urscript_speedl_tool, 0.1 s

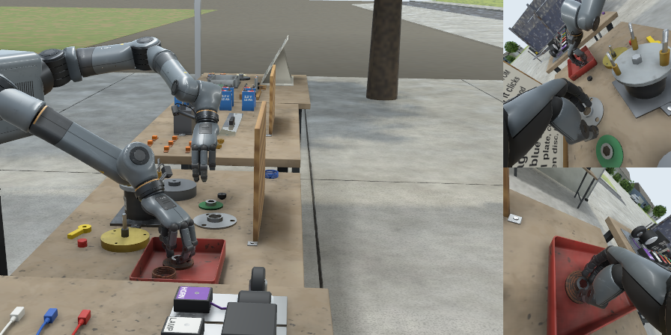R -155 561 1310, 1 100 0, 77 -1 -64, 26, tips 17 26 124, 26 70 125, 6 66 125, -14 43 56. L -131 481 1667, 0 100 0, -5 0 100, 40, tips 16 -19 123, 26 -75 125, 6 -75 125, -13 -40 66. Base. Camera 591, 0 27 96, 100 -1 0

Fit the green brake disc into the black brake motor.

speedl(in_tool([0.001, 0.000, -0.008, 0.00, 0.00, 0.00]), a=5) # right
rq_move(143) # right
set_thumb([0.000, 0.000, 0.000]) # right
set_index([0.000, 0.000, 0.000]) # right
set_middle([0.000, 0.010, 0.000]) # right
set_ring([0.000, 0.000, 0.000]) # right
speedl(in_tool([0.000, 0.000, 0.000, 0.00, 0.00, 0.00]), a=5) # left
rq_move(150) # left
set_thumb([0.000, 0.000, 0.000]) # left
set_index([0.000, 0.000, 0.000]) # left
set_middle([0.000, 0.000, 0.000]) # left
set_ring([0.000, 0.000, 0.000]) # left
set_base([0.000, 0.000, 0.00])
